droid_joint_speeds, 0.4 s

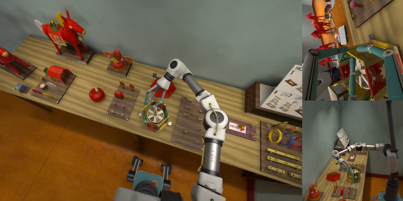R joints 103 10 -105 47 -30 99 -82, 568 110 127, -68 45 -58, 16 -69 -71, 24, tips 0 -18 200, 16 9 200, -16 9 200. Torso joints 175. Base. Camera 250 9 934, 39 10 -91, 23 -97 0

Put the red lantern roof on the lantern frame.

[0.20, -0.32, -0.09, -0.53, -0.17, 0.11, -0.12, 0.70, 0.000, -0.037, 0.000, 0.034, 0.018, 0.000, -0.032, 0.017, 0.000, 0.000, 0.000, 0.000, 0.000]
